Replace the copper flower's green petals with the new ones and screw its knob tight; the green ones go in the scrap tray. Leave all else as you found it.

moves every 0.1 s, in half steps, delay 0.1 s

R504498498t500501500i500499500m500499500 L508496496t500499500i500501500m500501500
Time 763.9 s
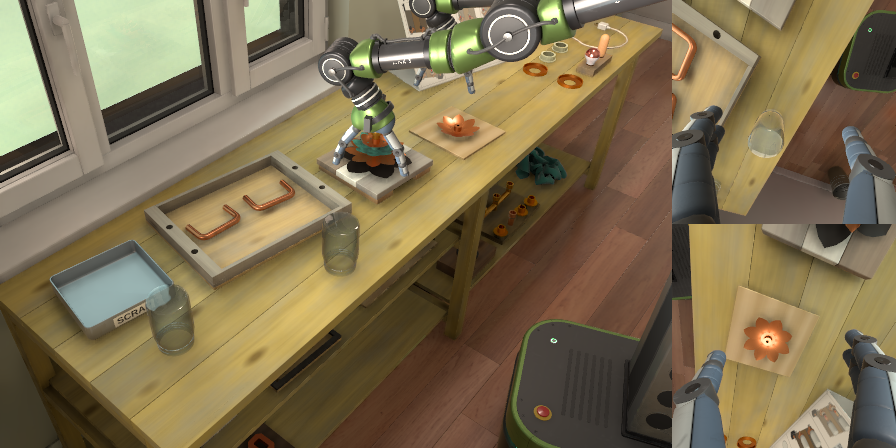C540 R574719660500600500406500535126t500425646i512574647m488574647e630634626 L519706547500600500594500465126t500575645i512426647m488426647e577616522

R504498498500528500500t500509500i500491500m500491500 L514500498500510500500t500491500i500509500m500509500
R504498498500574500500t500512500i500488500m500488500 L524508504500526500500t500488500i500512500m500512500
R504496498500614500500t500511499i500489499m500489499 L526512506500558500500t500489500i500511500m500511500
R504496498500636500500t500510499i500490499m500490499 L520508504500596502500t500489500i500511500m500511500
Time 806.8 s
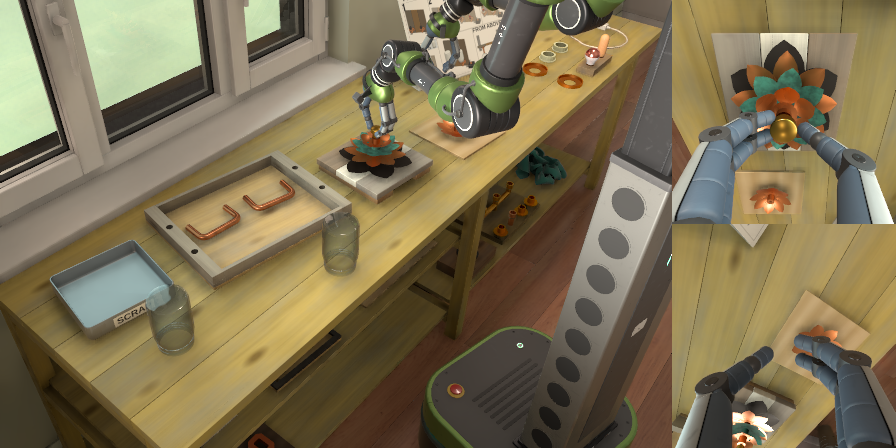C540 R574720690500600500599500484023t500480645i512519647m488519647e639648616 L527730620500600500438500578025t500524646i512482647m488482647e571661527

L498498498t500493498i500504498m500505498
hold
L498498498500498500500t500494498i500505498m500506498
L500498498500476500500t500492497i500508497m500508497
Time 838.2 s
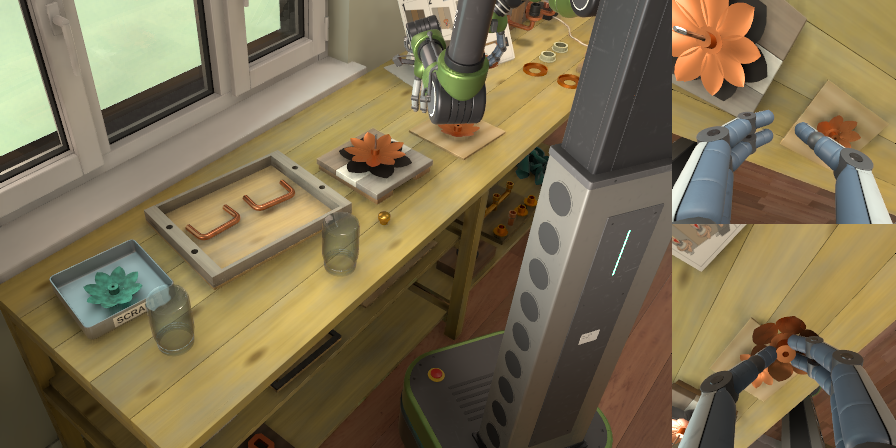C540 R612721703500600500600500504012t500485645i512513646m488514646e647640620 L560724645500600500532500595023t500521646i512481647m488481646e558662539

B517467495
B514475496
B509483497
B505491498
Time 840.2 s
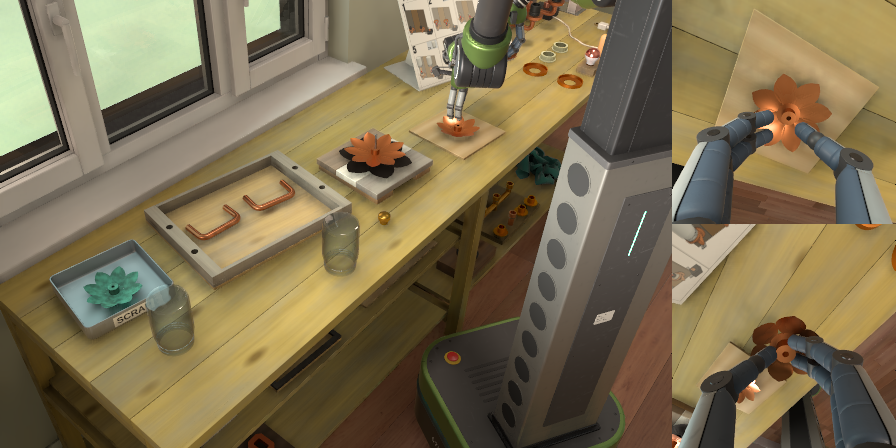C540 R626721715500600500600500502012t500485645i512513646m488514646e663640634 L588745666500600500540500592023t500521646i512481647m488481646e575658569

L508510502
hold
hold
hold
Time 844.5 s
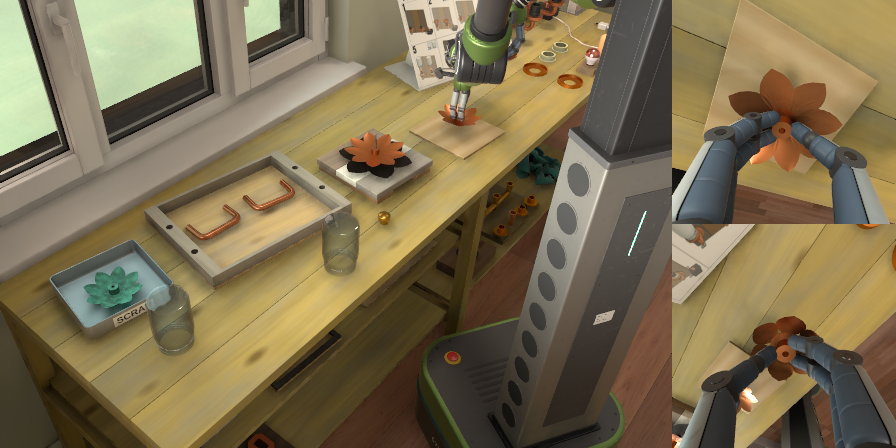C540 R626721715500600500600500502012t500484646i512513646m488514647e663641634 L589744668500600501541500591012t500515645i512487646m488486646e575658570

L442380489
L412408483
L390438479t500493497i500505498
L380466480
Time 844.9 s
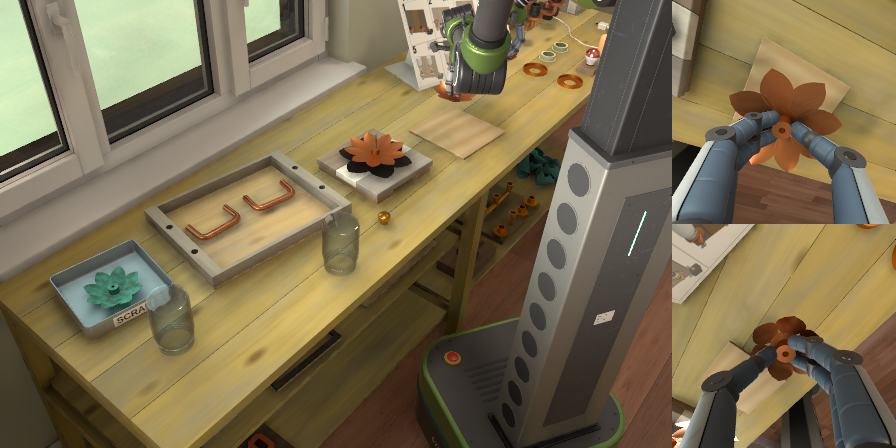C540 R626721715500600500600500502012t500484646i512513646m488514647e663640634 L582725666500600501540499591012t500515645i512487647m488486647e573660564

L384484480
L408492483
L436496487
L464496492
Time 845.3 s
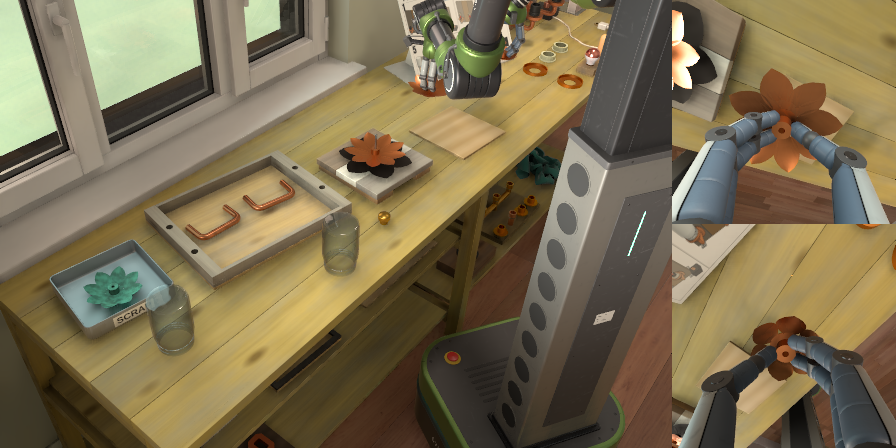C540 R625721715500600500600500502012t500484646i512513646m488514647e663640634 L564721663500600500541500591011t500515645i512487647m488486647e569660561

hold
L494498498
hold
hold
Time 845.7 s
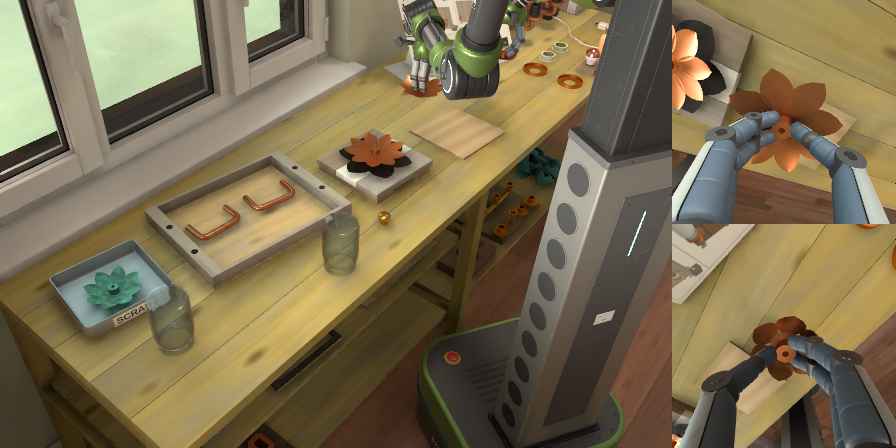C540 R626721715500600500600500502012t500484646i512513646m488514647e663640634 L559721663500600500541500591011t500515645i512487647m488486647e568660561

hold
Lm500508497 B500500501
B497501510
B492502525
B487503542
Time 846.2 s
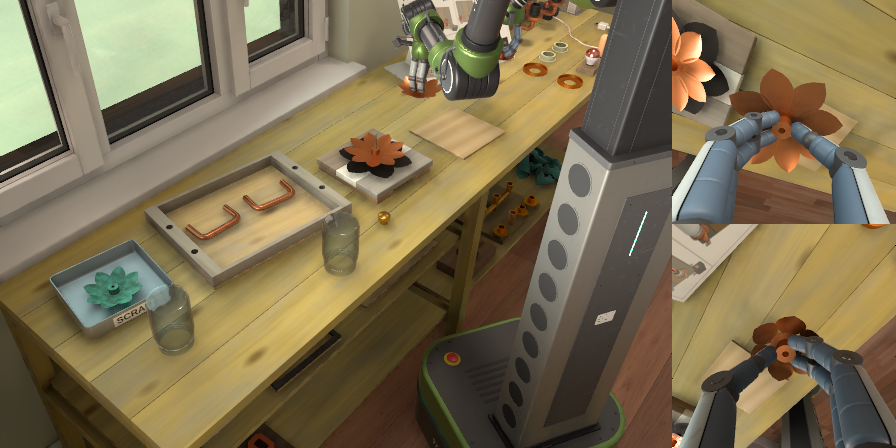C540 R622721714500600500600500504012t500484646i512513646m488514647e662640634 L557721661500600500539500592011t500515645i512487647m488486647e568660560

B484503555
B481504562
B481504563
B482504559
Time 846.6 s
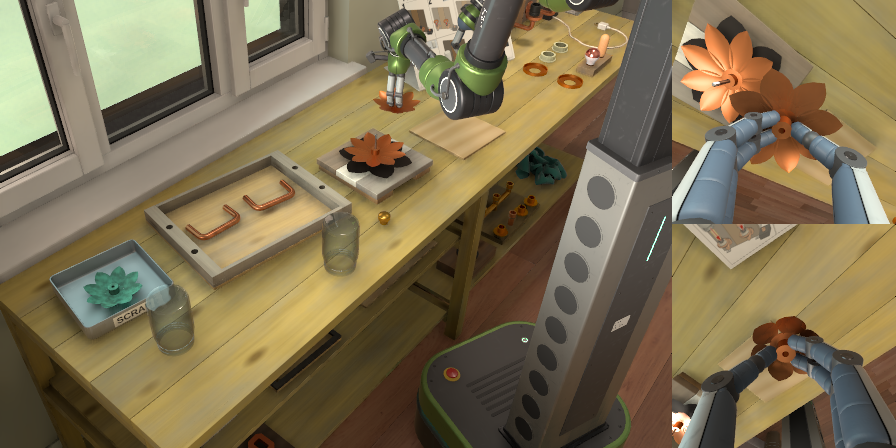C540 R593721702500600500598500521012t500484646i512513646m488514647e648641630 L538721638500600500523500597011t500515645i512487647m488486647e567660543

B486503549
B490502534
B496500516
hold
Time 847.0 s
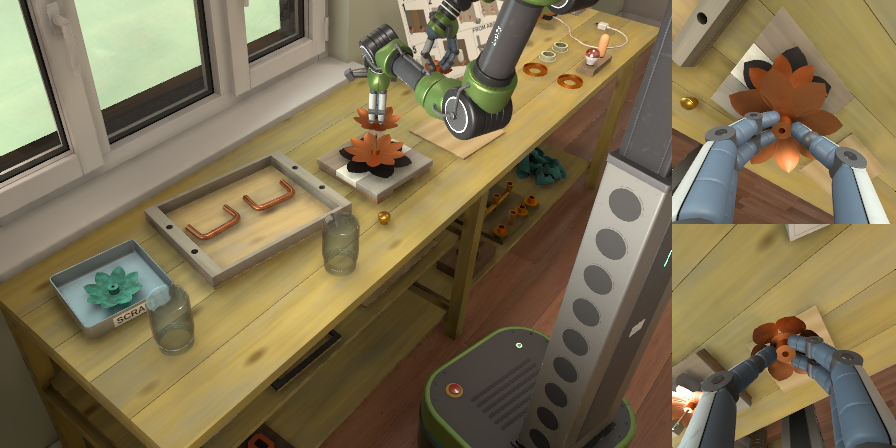C540 R573720689501600500594499534012t500484646i512513646m488514647e634640626 L527721620500600501510499600011t500515645i512487647m488486647e567660527

hold
hold
hold
hold
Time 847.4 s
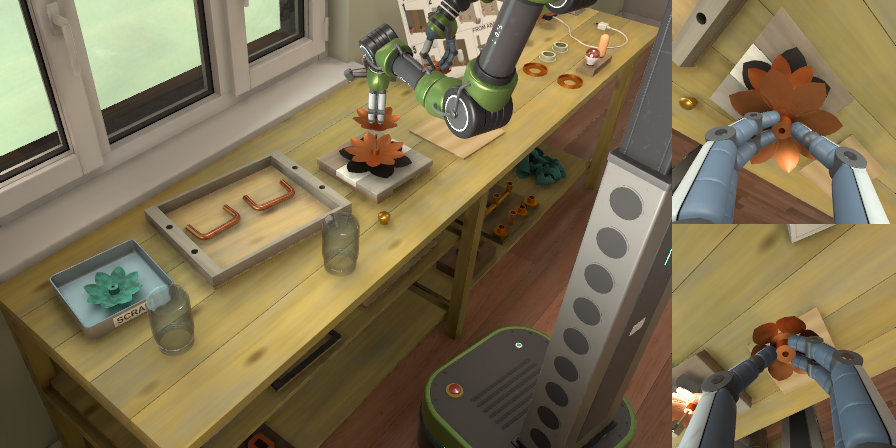C540 R573721691500600500594500534012t500484646i512513646m488514647e634640626 L527721621500600500510500600011t500515645i512487647m488486647e567660527

hold
hold
hold
hold
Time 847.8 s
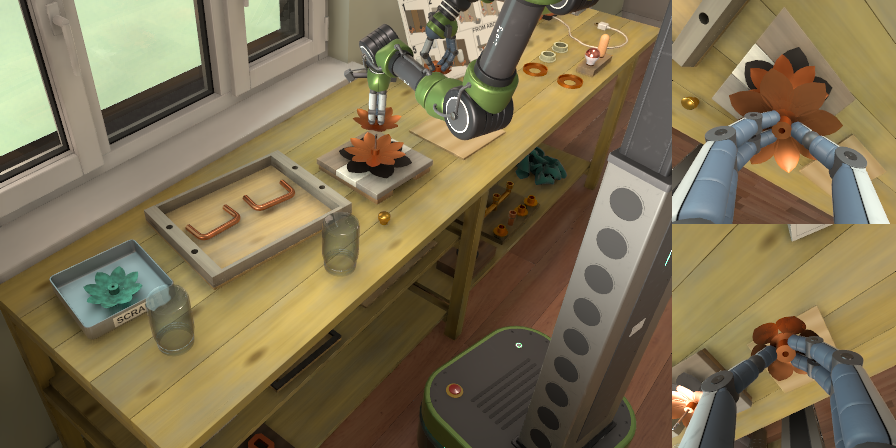C540 R573721690500600500594500534012t500484646i512513646m488514647e634641625 L527721620500600500510500600011t500515645i512487647m488486647e567660527

hold
Lt500494498m500509496
hold
hold
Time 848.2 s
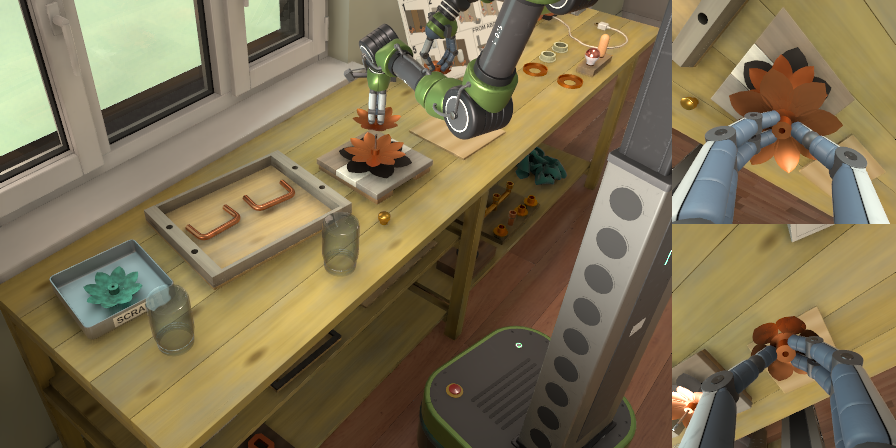C540 R573721690500600500594500534012t500484646i512513646m488514647e634640625 L527721620500600500510500600011t500515645i512487647m488486646e567660527

L502504498500506500500
L502512498500514500500
L502522498500522500500
L502528498500528500500
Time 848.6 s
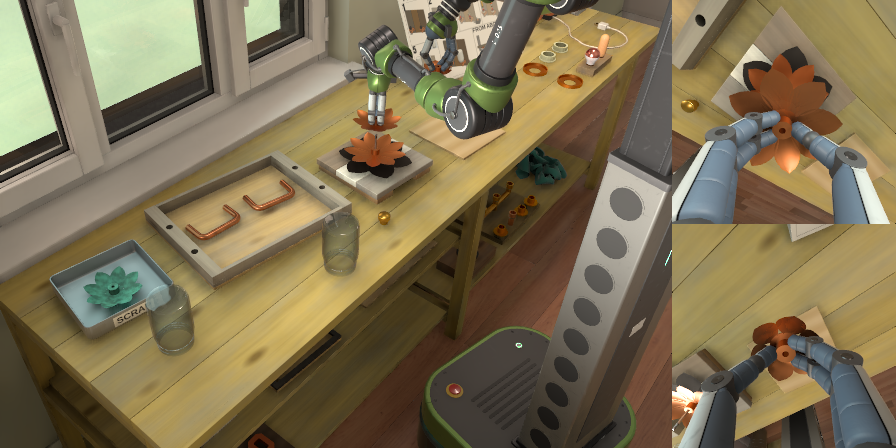C540 R573721690500600500594500534012t500484646i512513646m488514647e634640625 L527722620500600500514500599011t500515645i512487646m488487646e567660527

L502528498500530500500
L502524498500526500500
L500516498
hold
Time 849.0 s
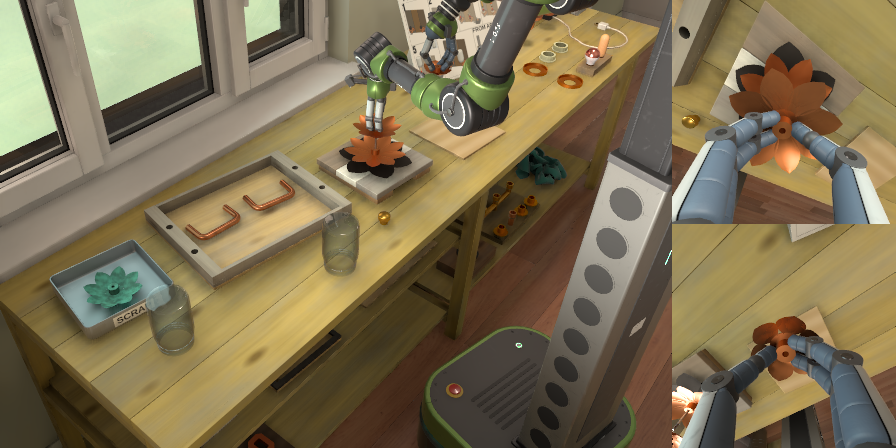C540 R573721690500600500594500534012t500484646i512513646m488514647e634640625 L527727620500600500529500596011t500515645i512487646m488487646e566660529

hold
Rt500506498i500497499 L502498498
hold
hold
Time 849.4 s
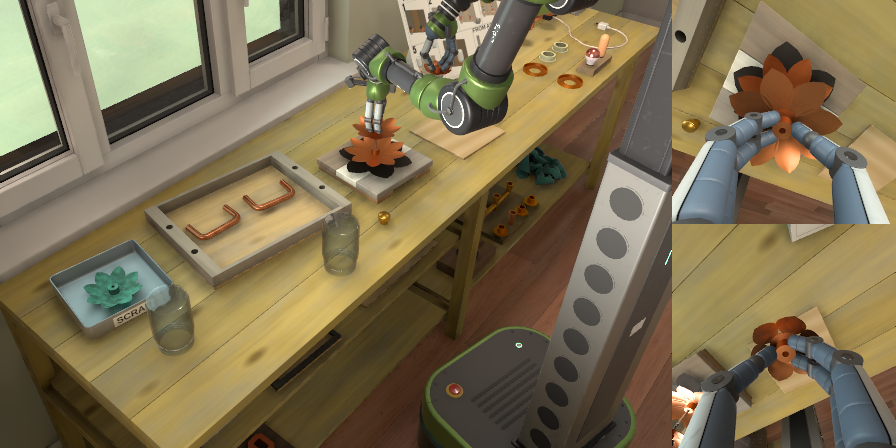C540 R573721690500600500594500534012t500485646i512513646m488514647e634641625 L527728620500600500531500595011t500515645i512487646m488487646e565660529

hold
hold
hold
L502500498
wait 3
L500500498
L500504500
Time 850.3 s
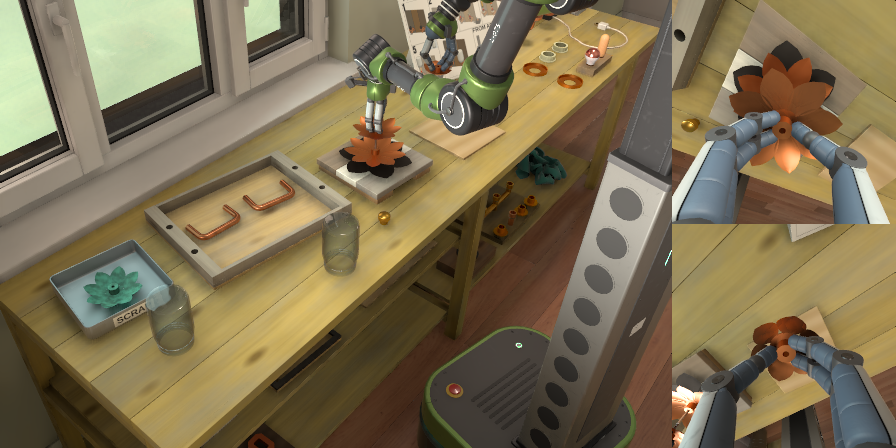C540 R573721690500600500594500534012t500485646i512513647m488514647e634641625 L527728620500600500530500595011t500515645i512487646m488487646e565660529

L498508500
L500512498
L500514498
L500514498
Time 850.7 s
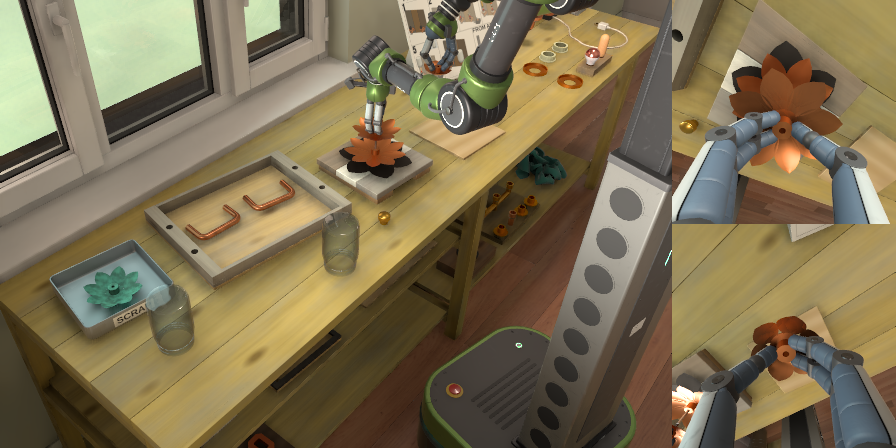C540 R573721690500600500594500534012t500485646i512513647m488514647e634640625 L527729621500600500530500595011t500515645i512487646m488487646e565659530

L500508498
hold
hold
hold
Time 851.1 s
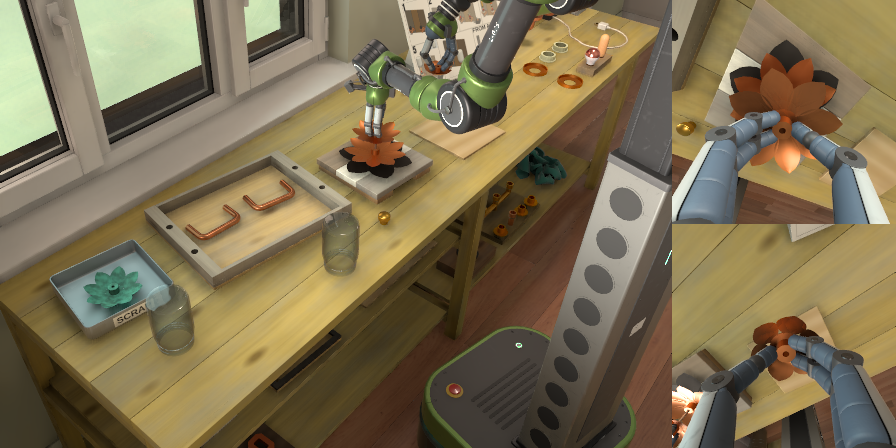C540 R573721690500600500594500534012t500485646i512513647m488514647e634641625 L527731620500600500530500595011t500515645i512487646m488487646e565659530

L502510498
L502524498
L502538498
L500546498
L500542498
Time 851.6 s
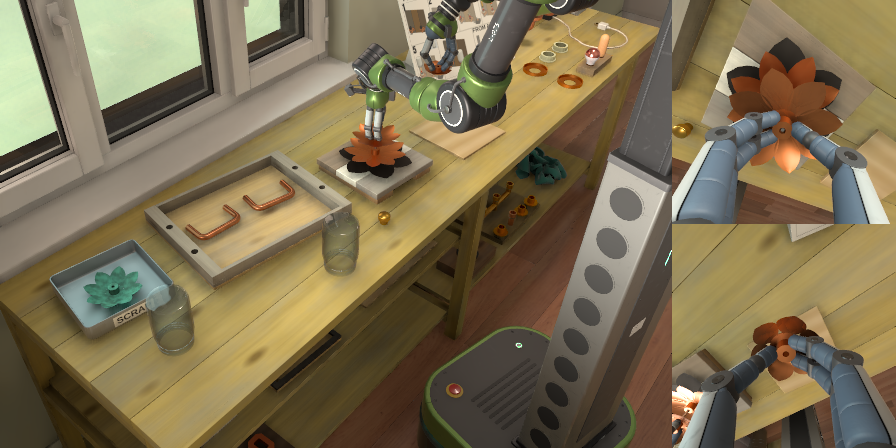C540 R573721690500600500594500534012t500485646i512513647m488514647e634641625 L527734620500600500530500595011t500515645i512487646m488487646e564659530

L500532498t500495499i500503499m500505498
L502518498t500498500i500501500m500502500
Lt500501500i500499500m500499500
L502502498t500502500i500498500m500498500
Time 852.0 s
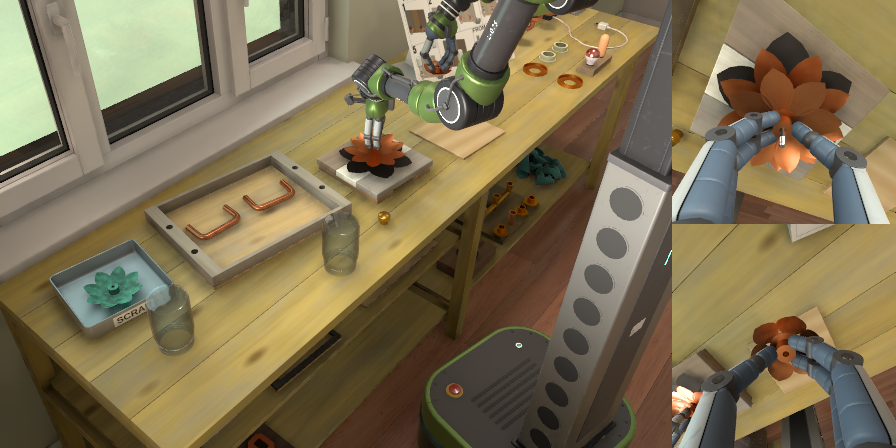C540 R573721690500600500594500534012t500485646i512513647m488514647e634641625 L527740620500600500530500595012t500516646i512487647m488486646e564659532

Lt500503500i500496500m500497500
Lt500504500i500496500m500497500
hold
Lt500504500
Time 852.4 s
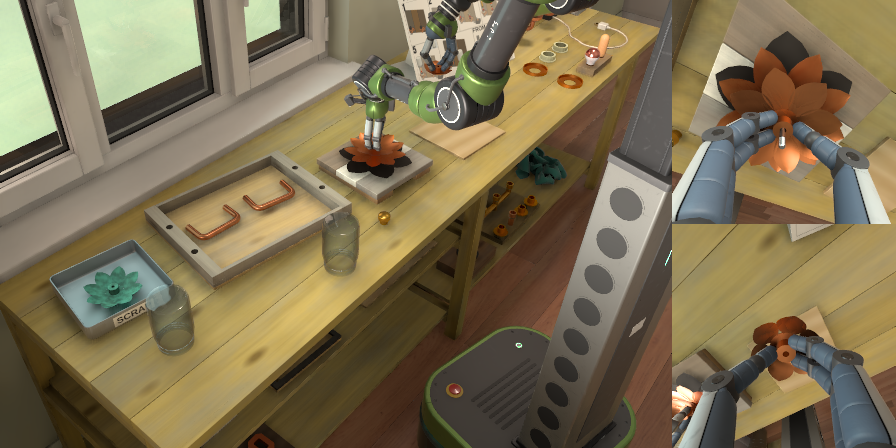C540 R573721690500600500594500534012t500485646i512513647m488514647e634640625 L527740620500600500530500595018t500518645i512484646m488483646e564658532

Li500498500
Lt500504500
Li500498500
Lm500498500
hold
Lt500502501i500498501
hold
Li500499500
Lt500497499i500502499m500502499
R500498496 L500500498t500494498i500504499m500505499
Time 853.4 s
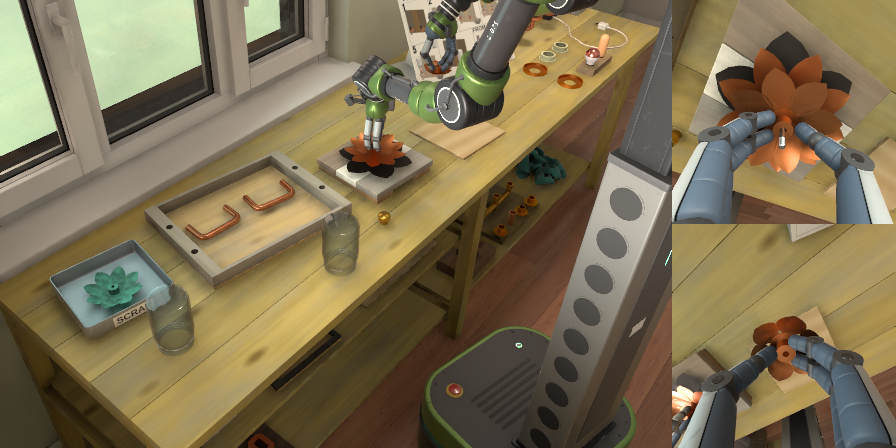C540 R573721690500600500594500534012t500485646i512513647m488514647e634640625 L527740620500600500530500595022t500521645i512482646m488482646e564659532

R494498486 L500488498i500504499
R484498472 L500472498t500502501i500497501m500497501
R467500446500498500500 L500452498t500504502
R451500421 L500436496t500505502
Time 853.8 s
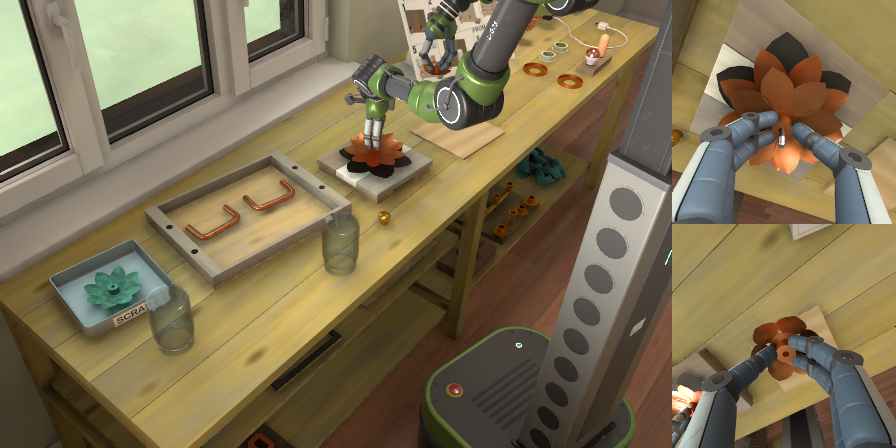C540 R572721689500600500594500534012t500485646i512513647m488514647e634641624 L527739620500600500531500595016t500517644i512484646m488484646e564659532

R435502397500496500500 L502428490t500502501
R424502383 L502430476t500505500i500495500m500495500
R418502377500496500500 L503448444t500506500i500493500m500493500
R416502373 L505468412
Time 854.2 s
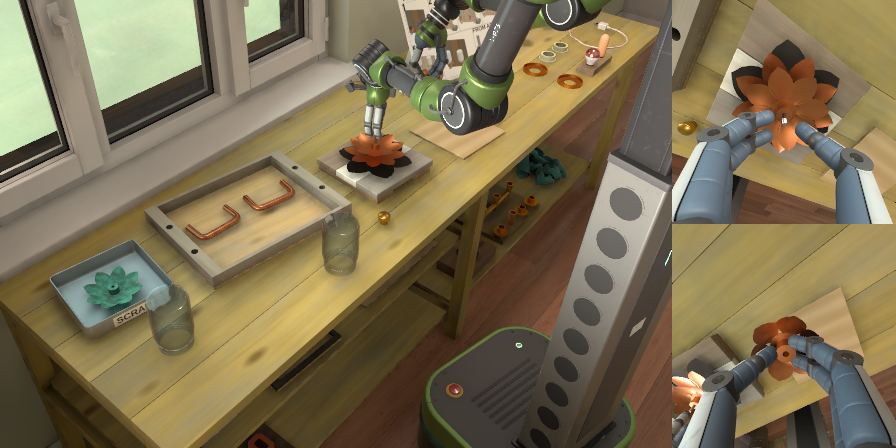C540 R563721675501600500594499535012t500485646i512513647m488514647e633646615 L527729619500600500530500595025t500522646i512480647m488480646e566660528

R416502373500496500500 L506486382
R416502371 L506494364
R416502373500496502500 L508498356
R418504373 L508500354
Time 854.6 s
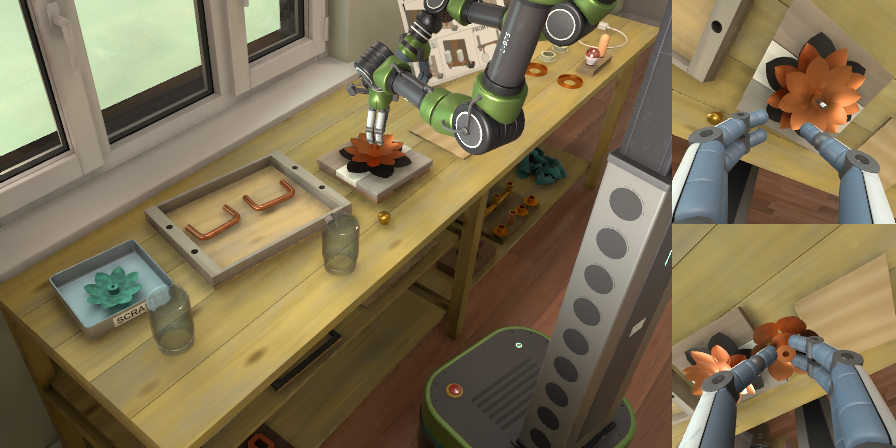C540 R550722655501600500593499537012t500485646i512513647m488514647e630650605 L528725603500600500530500595036t500527646i512474647m488474646e572663515

R418504373500496502500 L508506354
R418504375 L508516358
R422506381500496502500 L508544372
R431510393 L509572392
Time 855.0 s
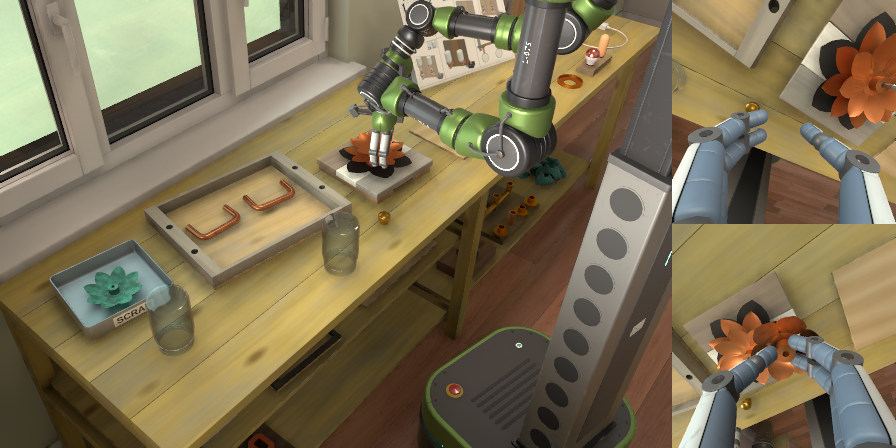C540 R536723635501600501592499539012t500485646i512513647m488514647e625650598 L529726580500600501530499595036t500527646i512474647m488474646e584663501

R451520423 L507596426
R471526454498498500500 L505604456
R488522480 L504588480
L502564492
